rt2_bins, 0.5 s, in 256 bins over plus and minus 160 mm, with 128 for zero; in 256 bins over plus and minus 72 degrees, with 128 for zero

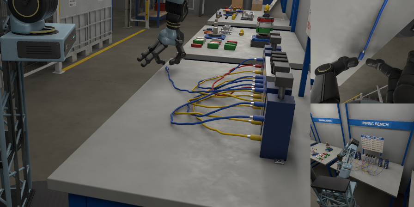R 574 328 870, -9 18 -98, -96 -26 4, 18, tips 0 -22 158, 30 125 157, 0 20 160, -30 124 157. Base. Camera 368 -1426 1293, 9 94 -33, 100 -8 4

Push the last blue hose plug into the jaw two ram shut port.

0 129 126 110 128 128 128 225 128 128 128 128 128 128 128 128 128 128 128 128 128 128 128
